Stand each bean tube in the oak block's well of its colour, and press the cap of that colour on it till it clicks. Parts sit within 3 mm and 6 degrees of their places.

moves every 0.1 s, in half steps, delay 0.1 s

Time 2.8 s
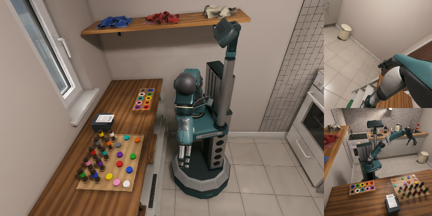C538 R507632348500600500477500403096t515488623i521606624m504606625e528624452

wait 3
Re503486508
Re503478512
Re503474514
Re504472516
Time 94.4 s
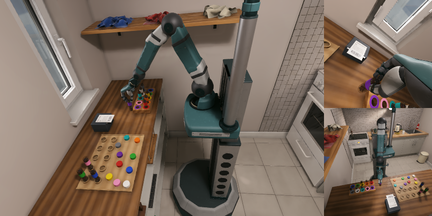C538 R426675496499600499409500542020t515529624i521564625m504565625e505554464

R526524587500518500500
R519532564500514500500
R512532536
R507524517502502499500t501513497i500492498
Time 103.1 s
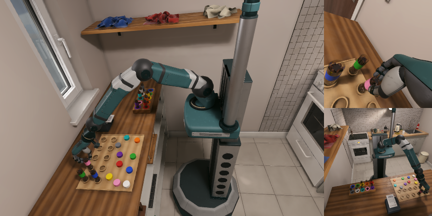C538 R375693392500600500405500470024t515526624i521566626m504564626e469588426

Rt500506499i499496499m501498499
Rt501513497i499493498m501497498
Rt502518495i500490496m500496497
Ri500490497m500495498
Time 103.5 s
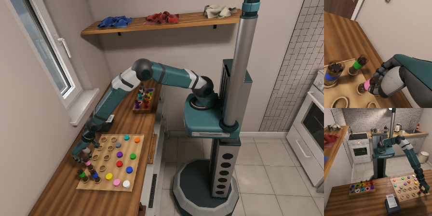C538 R375693392500600500405500470022t515527625i521564626m504563626e469588426

Ri500489497m500493498
Rt501513496i499490497m500494498
Rt500511497i499491498m500495498
hold
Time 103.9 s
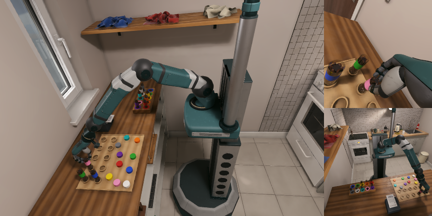C538 R375693392500600500405500470020t515528624i521564625m504563626e469588426

R500490500i500492498
R500472500
R504452509
R511438523500504500500
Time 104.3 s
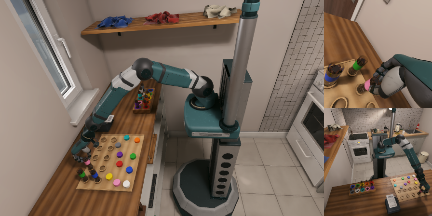C538 R375691392500600500405500470021t515527624i521564626m503562625e470586426

R520436546500506500500
R531446572500510500500
R538460590499514498500
R541470598499516498500t502513497
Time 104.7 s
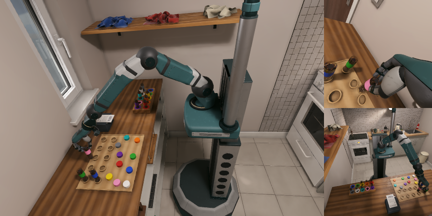C538 R380678402499600500403499474021t515527624i521564626m503562625e477575432

R541478602502516499500t502514496i499491497m501495498
R542482604502516499500t502516496i499490497m501494498
R542484604502518499500t502517496i499489497
R542482604500518500500
